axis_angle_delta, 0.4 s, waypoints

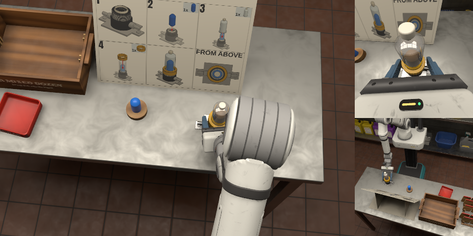R 592 -51 55, 78 8 -63, 10 -99 0, 68. Camera 139 58 1192, 37 0 -93, 2 -100 0

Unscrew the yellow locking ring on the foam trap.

position: 0.2 -0.2 0.1; rotation: -0.02 -0.01 -1.00 35.6
